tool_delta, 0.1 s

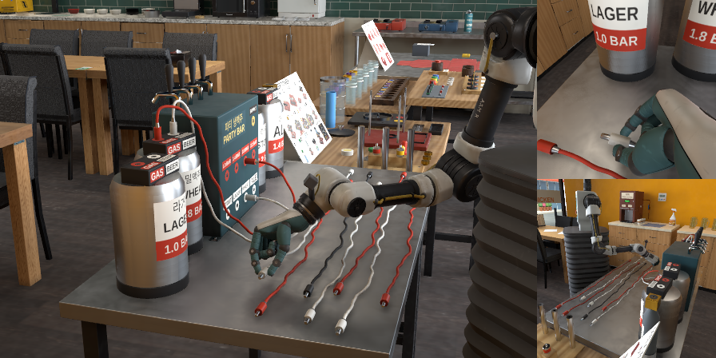R -9 595 1285, -19 80 -58, -95 0 32, 3, tips 16 34 124, 16 61 125, 7 45 64, -10 41 57, -22 41 52. Base. Camera 630, 0 30 95, 100 0 0

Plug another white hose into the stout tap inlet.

R513502479498499502497t501508498i501492498m500500500r500502499l500501499 B500500500
